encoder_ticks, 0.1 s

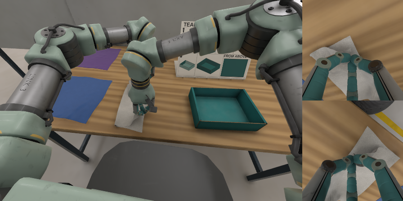R joints 112 -2 -109 100 -93 81 156, 394 90 864, 0 0 -100, -10 100 0, 0, tips 0 -4 147, 7 5 147, -8 2 147. L joints 99 20 -100 72 -112 104 -64, 594 115 864, 0 0 -100, 14 -99 0, 0, tips 0 4 148, 10 -7 147, -6 -5 147. Torso joints 240. Base. Head 9 49. Camera 104 13 1273, 65 10 -75, 15 -99 0
3327,2022,811,3182,993,2967,3818,0,0,-4,147,7,5,147,-8,2,147,3177,2271,909,2862,769,3232,1321,0,0,4,148,10,-7,147,-6,-5,147,240,0,0,2048,2145,2602

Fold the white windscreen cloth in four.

3343,2009,833,3160,1008,2980,3807,2,0,8,141,-8,-5,137,7,-4,138,3199,2288,906,2866,777,3250,1297,0,0,-11,140,-5,3,138,8,5,137,240,0,0,2048,2147,2602
